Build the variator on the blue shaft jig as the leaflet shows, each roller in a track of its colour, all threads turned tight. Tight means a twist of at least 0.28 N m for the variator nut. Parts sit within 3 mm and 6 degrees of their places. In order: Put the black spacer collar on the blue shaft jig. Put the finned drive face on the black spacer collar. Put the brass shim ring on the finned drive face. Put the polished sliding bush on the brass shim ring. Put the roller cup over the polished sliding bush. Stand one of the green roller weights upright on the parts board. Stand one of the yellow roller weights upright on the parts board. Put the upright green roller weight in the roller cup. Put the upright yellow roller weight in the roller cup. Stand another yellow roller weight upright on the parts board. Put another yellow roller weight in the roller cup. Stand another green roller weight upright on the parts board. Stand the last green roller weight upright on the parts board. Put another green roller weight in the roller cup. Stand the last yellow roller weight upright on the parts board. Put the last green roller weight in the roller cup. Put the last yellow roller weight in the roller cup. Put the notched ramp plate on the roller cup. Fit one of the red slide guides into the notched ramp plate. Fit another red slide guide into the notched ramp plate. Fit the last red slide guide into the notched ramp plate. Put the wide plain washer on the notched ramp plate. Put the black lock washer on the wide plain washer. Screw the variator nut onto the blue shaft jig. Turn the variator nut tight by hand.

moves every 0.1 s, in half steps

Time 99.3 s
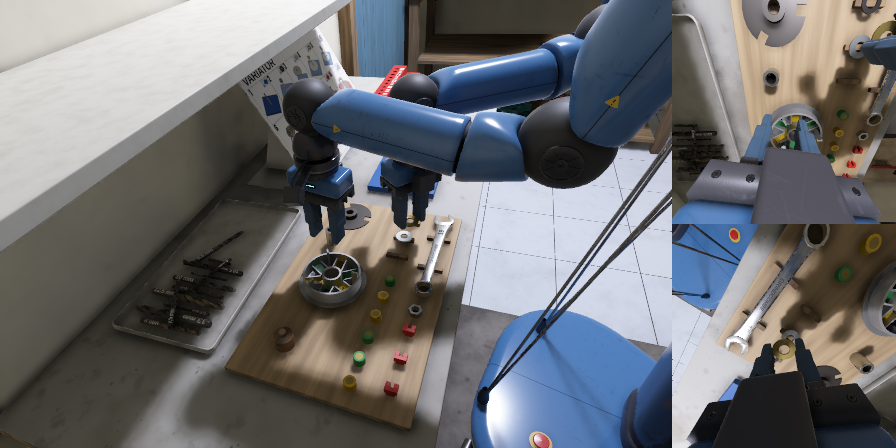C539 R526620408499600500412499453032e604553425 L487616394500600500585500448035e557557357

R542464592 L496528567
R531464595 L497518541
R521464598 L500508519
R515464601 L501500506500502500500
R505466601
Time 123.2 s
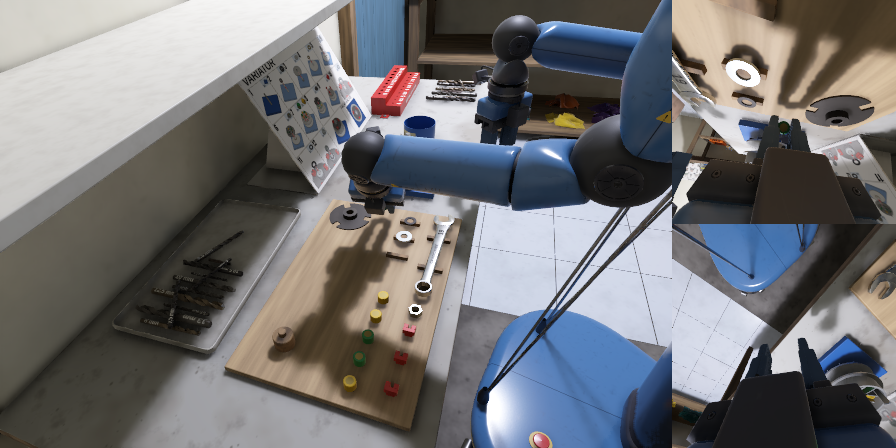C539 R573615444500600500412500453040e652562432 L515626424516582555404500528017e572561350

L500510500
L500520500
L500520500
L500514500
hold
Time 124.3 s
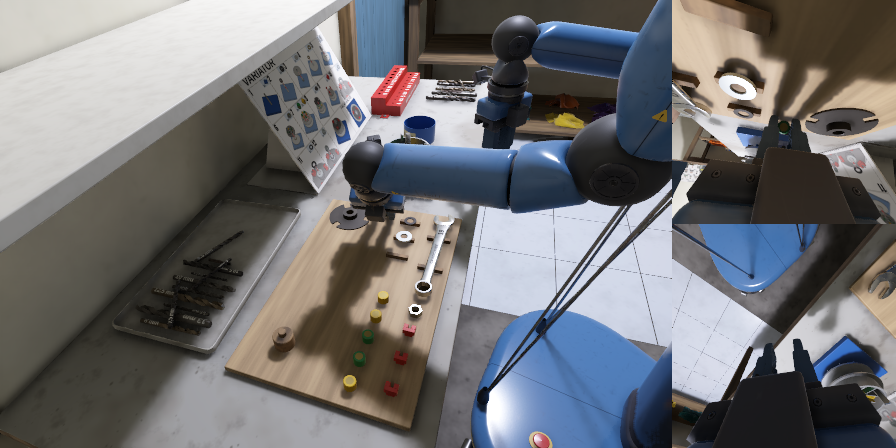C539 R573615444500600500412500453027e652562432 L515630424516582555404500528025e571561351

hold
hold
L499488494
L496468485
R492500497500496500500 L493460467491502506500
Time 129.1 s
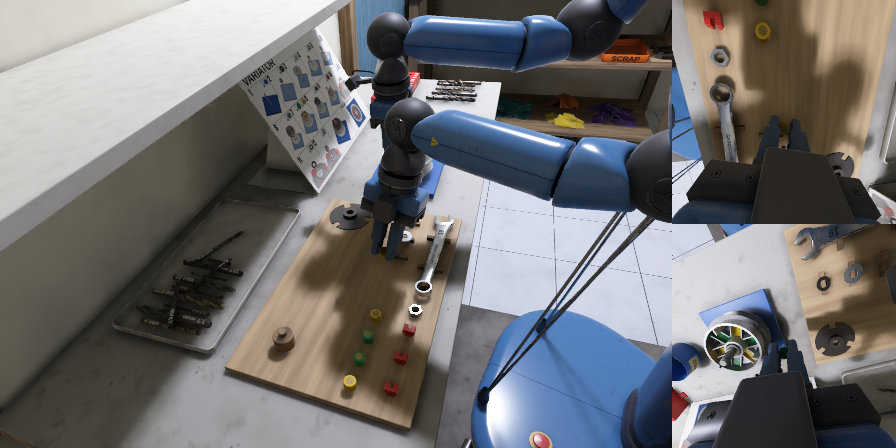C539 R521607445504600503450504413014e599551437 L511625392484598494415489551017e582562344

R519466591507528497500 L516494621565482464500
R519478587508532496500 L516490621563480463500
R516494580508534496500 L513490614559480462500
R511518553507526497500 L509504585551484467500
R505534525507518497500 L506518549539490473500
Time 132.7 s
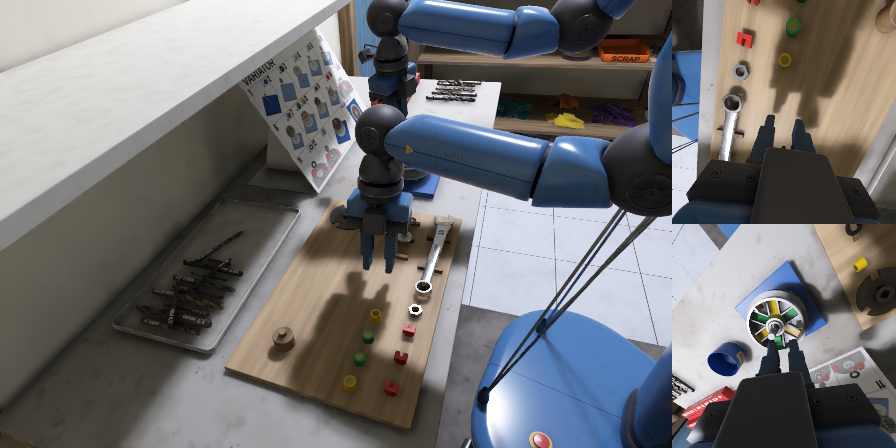C539 R524604460507600507430510429017e598550442 L507624377493597478404500529027e578562346

R470538408493462503500 L486496395443500517500
R469540410492464504500 L487496417452502514500
R470542411492466504500 L491496448470502509500
R472540415494468506500 L495496475485500504500
R473540417494468506500 L499498490
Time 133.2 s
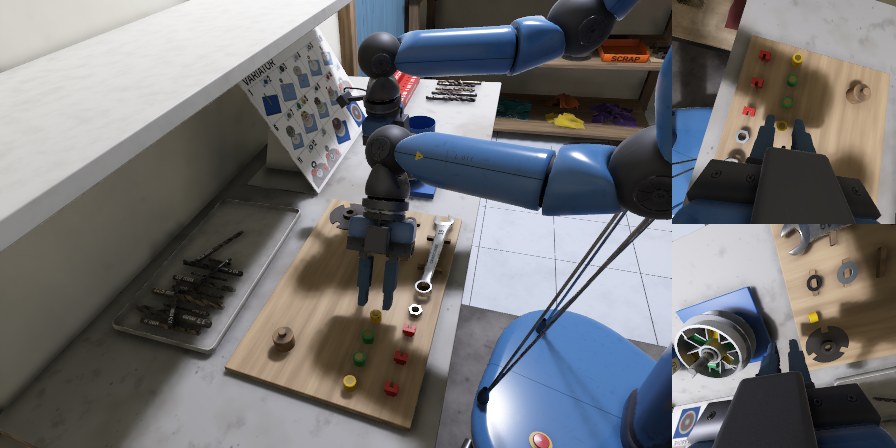C539 R516615436503600503458503409017e594548434 L505624358483583446404500529027e580562346

R478530432495474504500 L501500498497500501500
R487520455498482503500
R491510477498492503500
R498504492
hold
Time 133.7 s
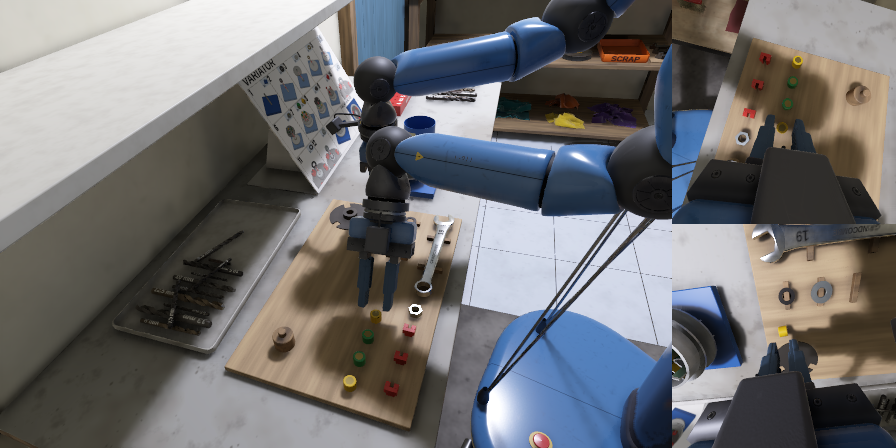C539 R512620425500600500471500404017e590546430 L505624358483582445404500529027e579562346

hold
hold
R500520500500494500510 L500512500
R498540499500488500500 L500526500
R498540499 L500528500
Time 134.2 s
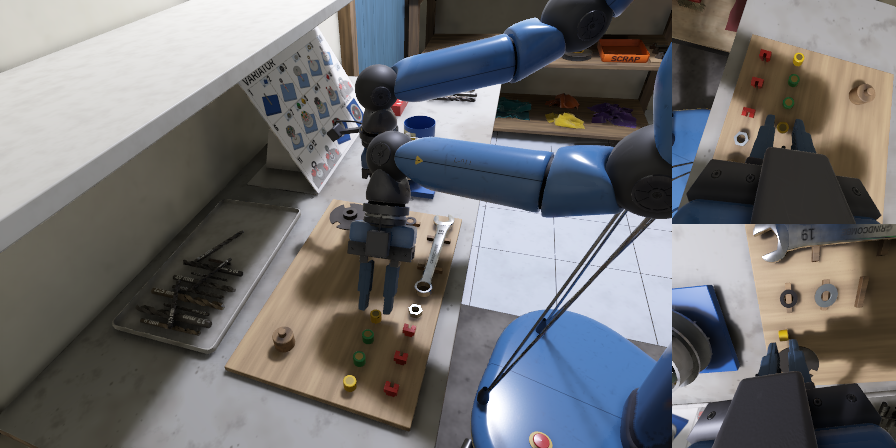C539 R512624424500600500475500403017e589545430 L505626358483582445404500529027e579562346

R498530499500496500500 L500524500
R500516500 L501514498
hold
hold
hold
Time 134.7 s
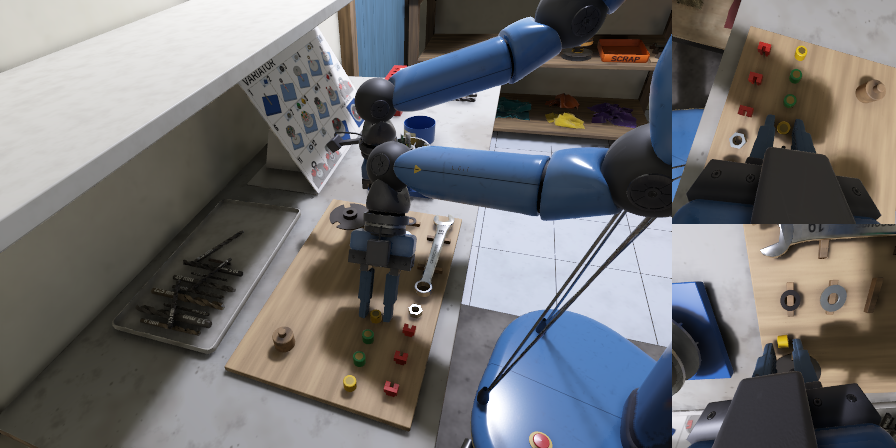C539 R512629424500600500477500403027e587544430 L505630358483582445404500529027e578562346

hold
hold
R500500500500500500485 L500500500500500500487
hold
hold
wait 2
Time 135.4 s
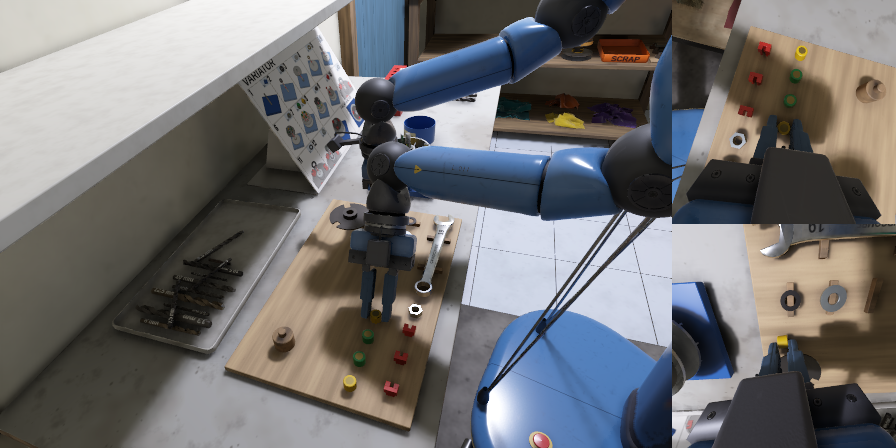C539 R512629424500600500477500403014e587544430 L505630358483582445404500529018e578562346

hold
R504490505500502500500 L501488503
R510474514500506500497 L499470504500500500496
R522460529501514498500 L505468529512500496500
R535450549502524497500 L511484570535500490500
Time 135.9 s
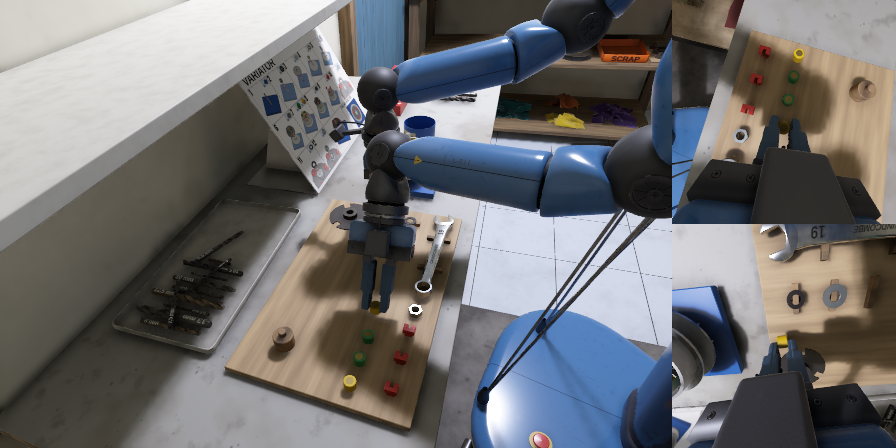C539 R513625427500600500474500404014e592547431 L505626359484583446404500529017e579562346

R545446563505530496500 L516496599550500485500
R547444567506532494500 L517498612554500483500
R547442567506532494500 L518498615555500481500
R547442567505532496500 L518498615555500481500
R549450568506534494500 L518496615557498483500
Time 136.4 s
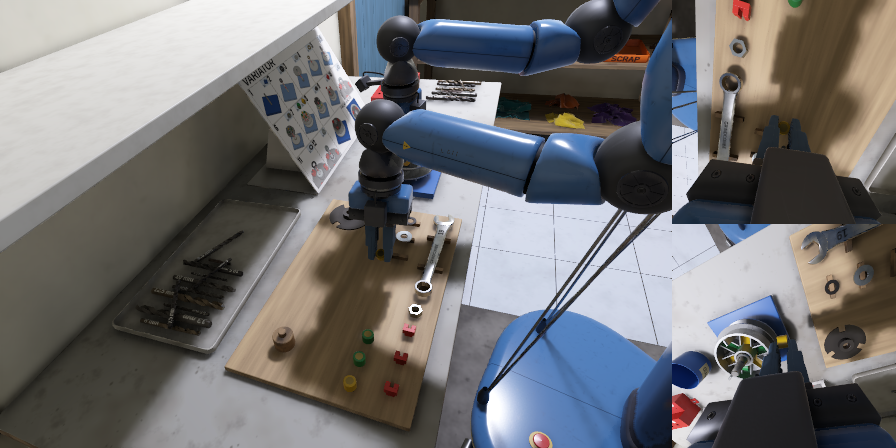C539 R526608445504600504445506417014e604554437 L509625390498600494405500530017e576562348

R547460570508538496500 L519494613557498483500
R537484556508536496500 L519494613557498483500
R523518530505528496500 L518492615555500481500
R509528511504516498500 L513498597552500484500
R501516503504506498500 L510514564544498488500
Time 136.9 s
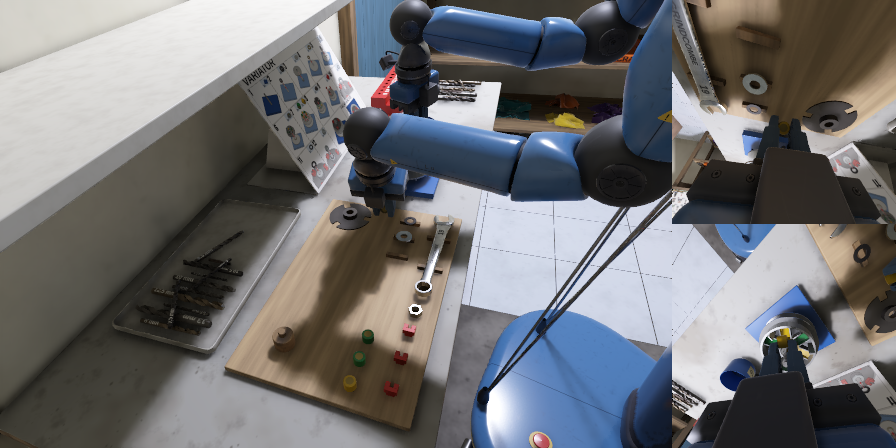C539 R535606457509599507425511434014e608555439 L514623418512591539404500529017e572561350

L506518535530498491500
L501510513515500496500
hold
hold
R499514502 L501510498
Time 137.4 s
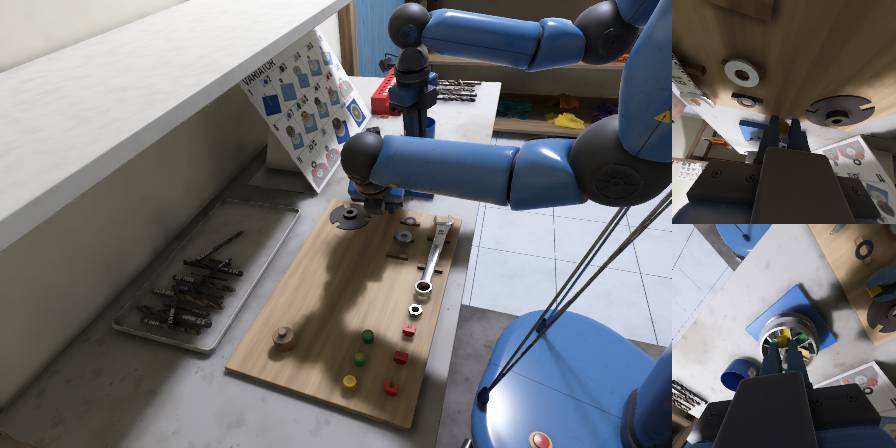C539 R535607457509599508425512436014e608555439 L515626424517582555404500529017e571561351

R498528503 L501520498
R499530502 L501520498
R500522500 L500512500
R502516501 L500506500
R502512501
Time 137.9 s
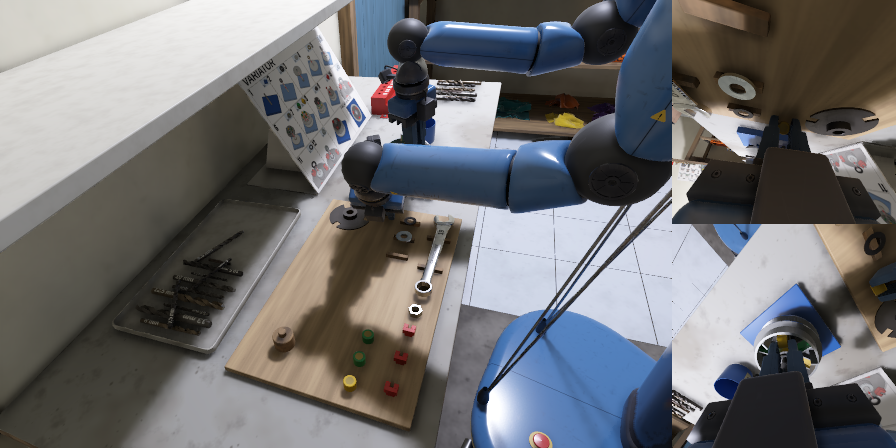C539 R534613458510599508425513436014e608555439 L515630424517582555404500529017e571561351

hold
R500500500499500502500
hold
hold
R501500498500500500503 L500500500500498500510
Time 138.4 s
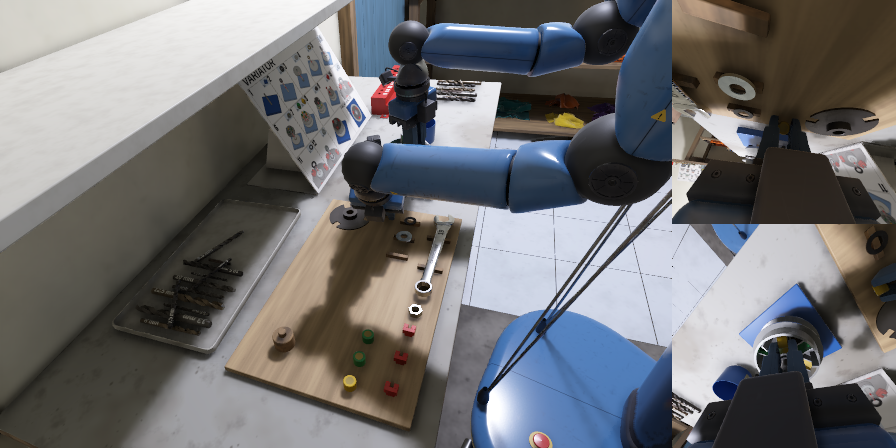C539 R534614458509599508425512435014e608555439 L515630424517582555404500529017e570561351

hold
R500500500
hold
hold
hold
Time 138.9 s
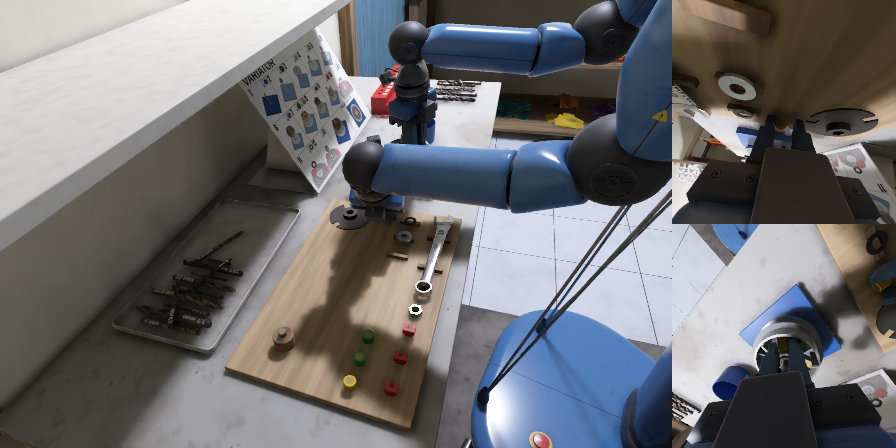C539 R534614458509599508425512435017e608555439 L515630424516582555404500528027e571561351

L499496497
L496478488
R500498500 L494462472496500502500
L488470439478502507500
R501496498 L482488407461502512500
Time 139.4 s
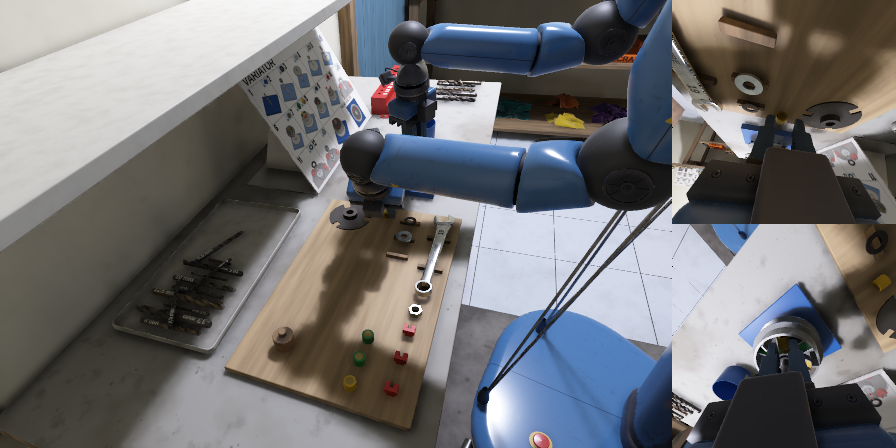C539 R534614458509599508425512435017e608555439 L513624417514586549404499529027e573561349

R501488498 L481502391451500513500
R499476497 L480506389447500515500
R493464488500494500500 L480504389446500517500
R486460474497488501500 L480502386446500517500
R473484446494476501500 L478500387447500515500
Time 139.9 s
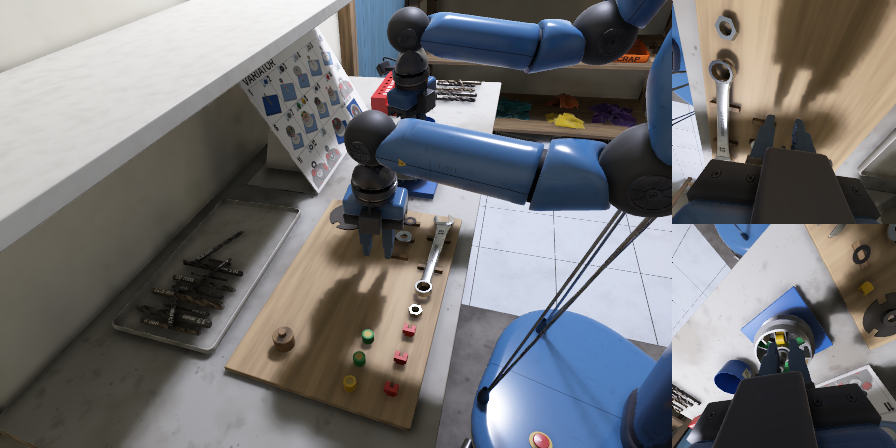C539 R533608456508599508427511433017e607555439 L508625390502600509404500529027e577562346

R461512424493466503500 L478500387447502515500
R455526415492462504500 L480498386446502517500
R455528413492462504500 L480496389447500515500
R456528414494462506500 L481496399452500514500
R458530419493464507500 L484496412458502513500
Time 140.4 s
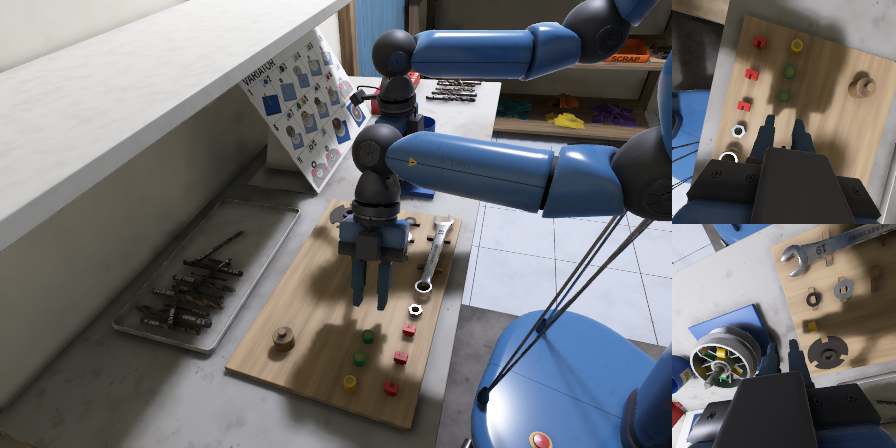C539 R521613432503600503455504411017e599552432 L502624357488590458404500529027e580562345

R469534441494470506500 L489496440470502509500
R483534467495476504500 L496498466482500505500
R493522486498486503500 L497498486
R498508496
hold
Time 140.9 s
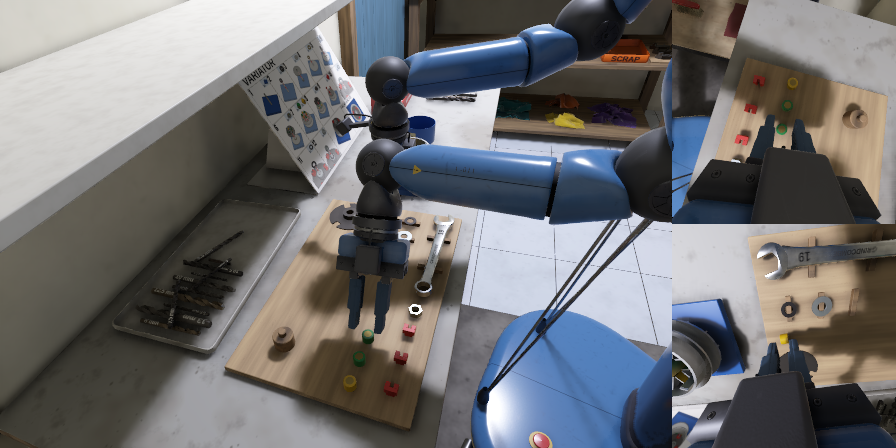C539 R517620423500600500472500404017e596549430 L501623348484582446404500529027e581562344

hold
R504520501500494500510 L502514501
R508540498498488499500 L502526504499500502500
R506540499 L502528504
R502530501 L502524501
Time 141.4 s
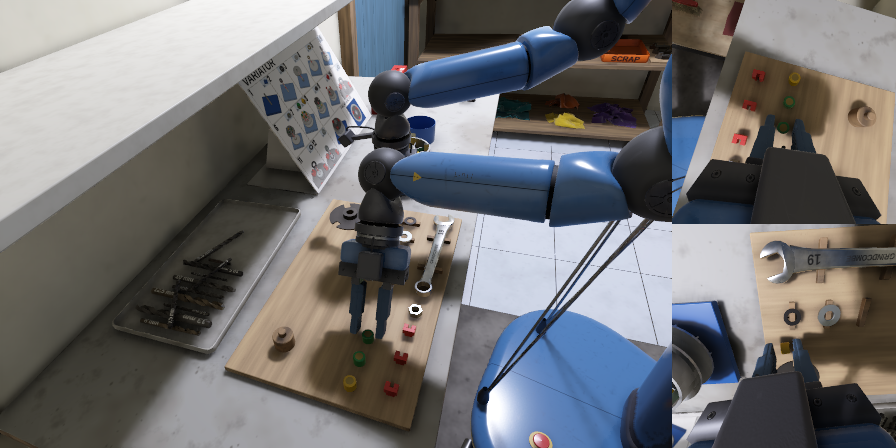C539 R518626423500600500477500403027e595549430 L501628349483582445404500529027e580562345

R502516501 L500516500
R501504498
hold
hold
R500500500500500500485 L501498498500500500487
hold
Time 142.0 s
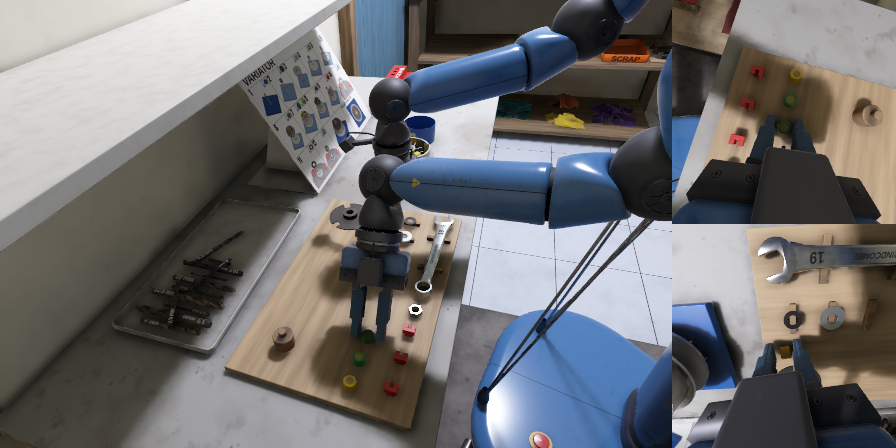C539 R518629423500600500477500403027e595549430 L501630349483582445404500529027e580562345

L500500500
hold
hold
hold
R500496500502500501497 L500496500
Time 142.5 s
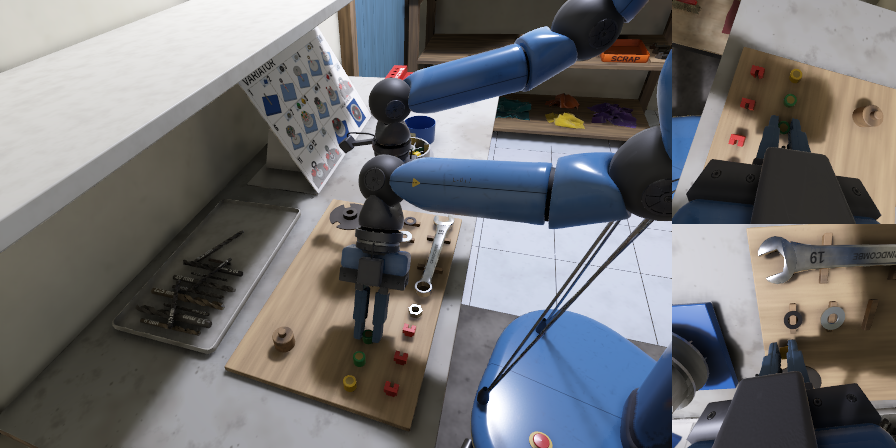C539 R518629423500600500477500403014e595549430 L501630349483582445404500529017e580562345

R500478500 L502480504501500498496
R502458504500502500500 L504466515507500497500
R510444525499520502500 L511474553524500492500
R519440551501542503500 L519490591542500487500
R526442570501558503500 L523498614552500484500
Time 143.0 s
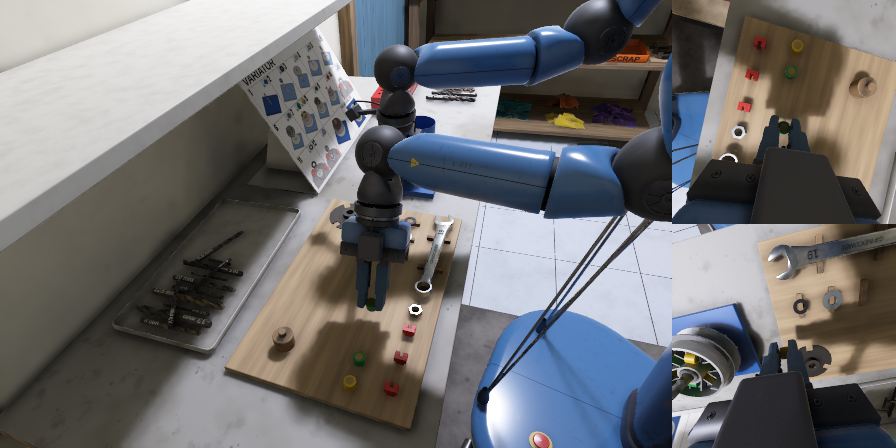C539 R520616430498600500457500410014e600552432 L504625363489593465404500529017e580562345

R529446579499566504500 L525500617554500483500
R530448585499570504500 L523498618556500484500
R530450585499572504500 L523498618557498483500
R530450585498572506500 L523496618557498483500
R529450584498570506500 L524494616555500481500
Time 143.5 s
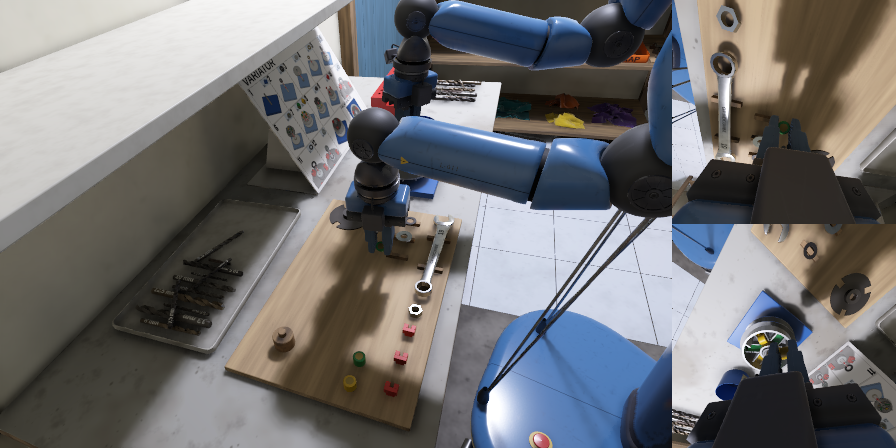C539 R528601453493600501411494456014e610556438 L510624395504599515404500529017e578562346

R526460580497572505500 L525492617555500481500
R525476571497572505500 L523492614554498483500
R520508554497572505500 L518504586548498486500
R512536537496570507500 L511518553538500489500
R507546519497556505500 L503516524523500494500
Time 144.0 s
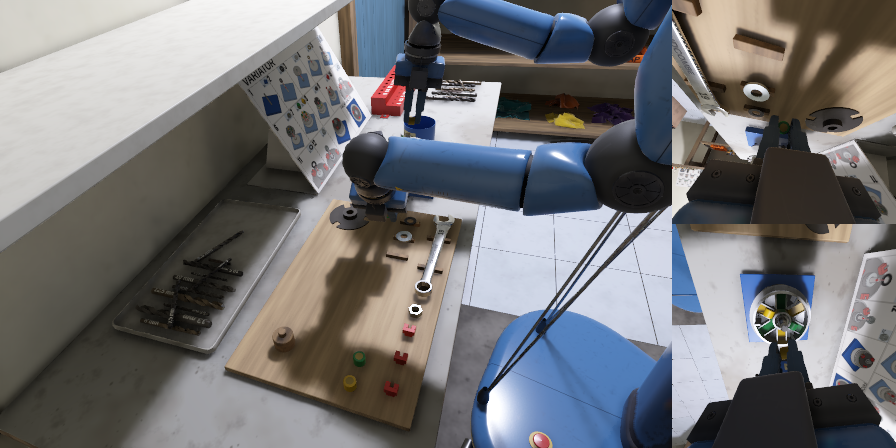C539 R533601468489599503402489515014e614557442 L515625417516584552404500529017e574562348

R502544504498538503500
R500526500499520502500
hold
hold
hold
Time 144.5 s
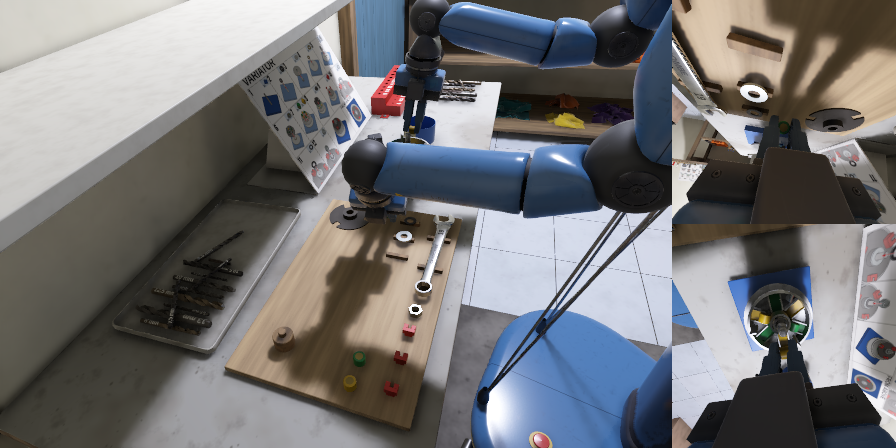C539 R534607469489599504406488533014e616558442 L515626418516582555404500529017e574562348

R500514500 L502510501
R500528500 L502518501
R500530500 L500518500
R499522502 L500514500
R499516502
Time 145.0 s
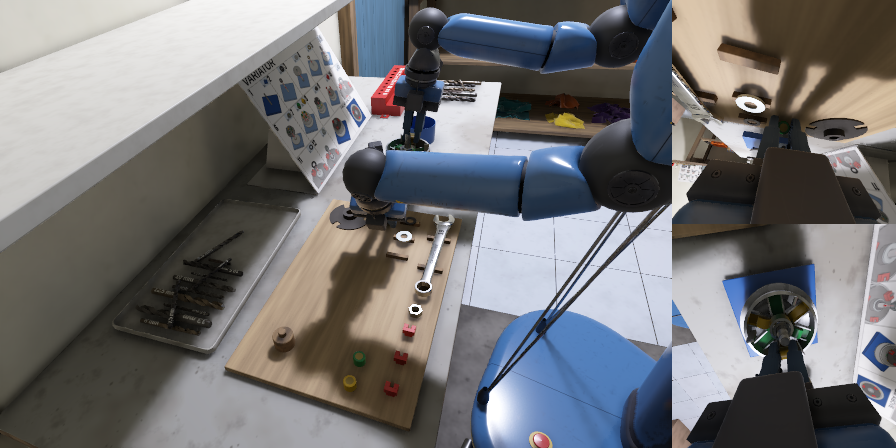C539 R533613469489599504406488533014e616558442 L515630418516582555404500529017e573561348

R500512500
hold
hold
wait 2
R500500500500500500503 L500500500500500500510
hold
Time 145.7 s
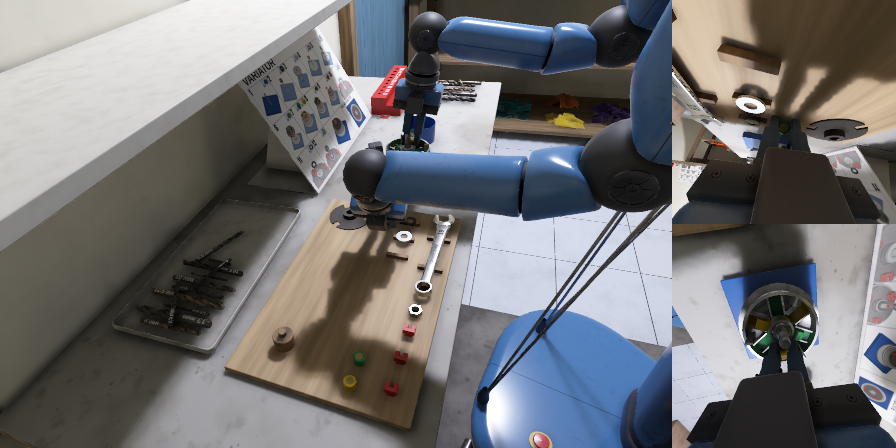C539 R533614469489599504406488533014e616558442 L515630418516582555404500529017e573561348

hold
hold
L499496497
R500498500 L497476486
L492460468497500501500
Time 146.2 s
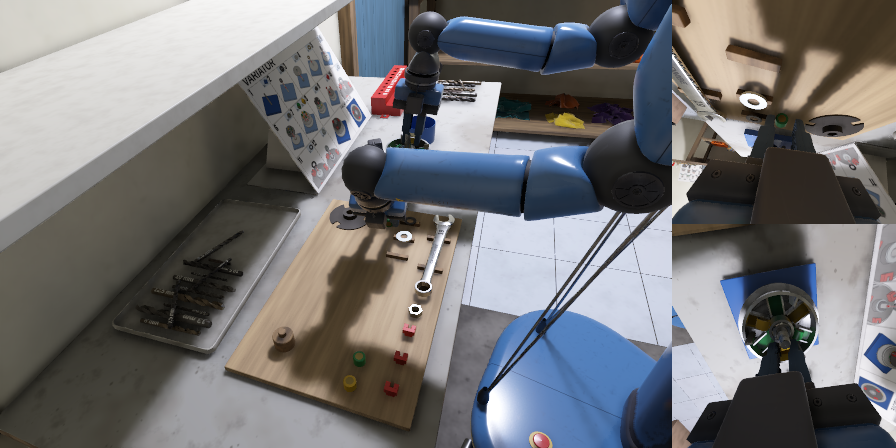C539 R533614469489599504406488533017e616558442 L514626416516582554404500529027e574562348

L484472437479500506500
R500494500 L479492405459500511500
R500484500 L476502388450500515500
R499470497 L474504387448500516500
R498448492 L473504384447500518500
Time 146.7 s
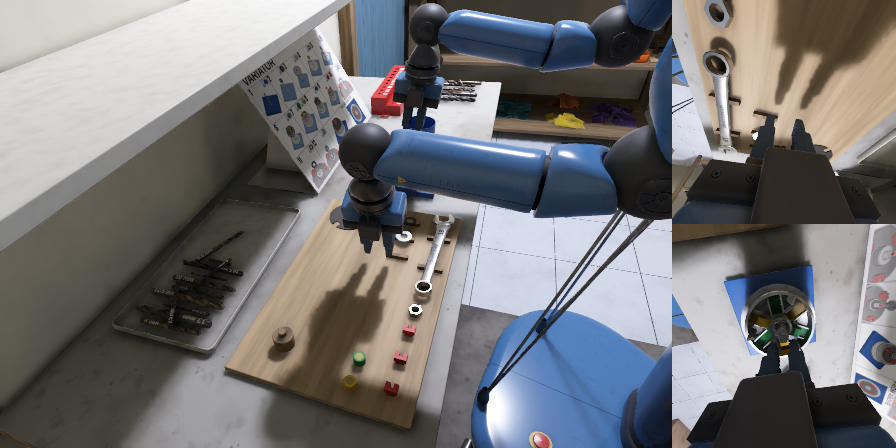C539 R533611469488599504406488533017e616558442 L509624392507597524404500528027e578562345

R495434482500504500500 L473502384446502517500
R485456457496530499500 L473500384447502515500
R478488428492558497500 L473498384447500515500
R472510412491570496500 L473498384446500517500
R467518404491570496500 L475498385447502515500
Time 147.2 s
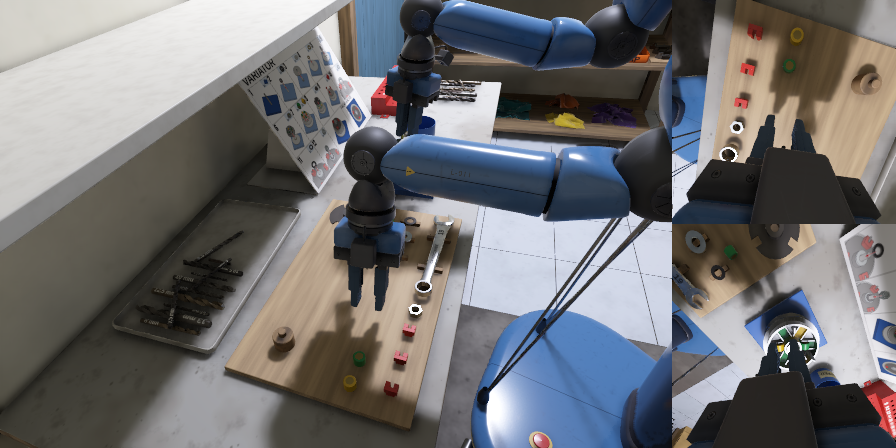C539 R528603452492600503428492569017e612557439 L501624357491595470404500529027e580562344

R469522402492572497500 L477496394451502516500
R469522402493572496500 L479494409458500513500
R469520402493572496500 L486496438470500509500
R469522405495572497500 L490498467482502505500
R472532415495572497500 L497500486
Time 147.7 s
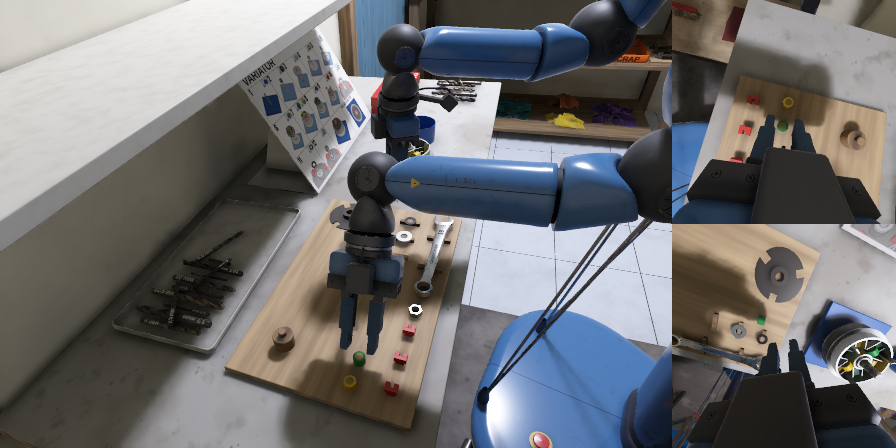C539 R520609427497600502481497598017e602553431 L498624340484583446404500530027e581562344

R478542428495572497500
R488546456495560497500 L500500500499500502500
R497544483497542498500
R499526497497522501500
hold
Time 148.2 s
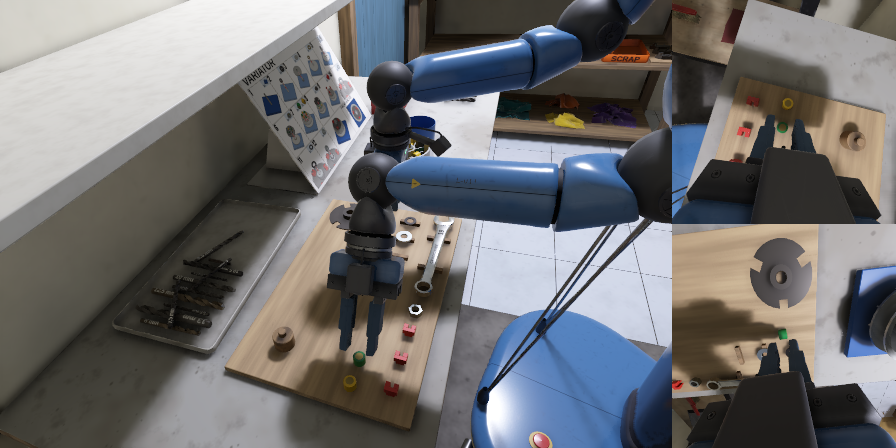C539 R517620417500600500528500596017e595549427 L497624340483582445405500530027e581562344

hold
R500500500500500500500
hold
hold
R504520498500502500510 L500512500
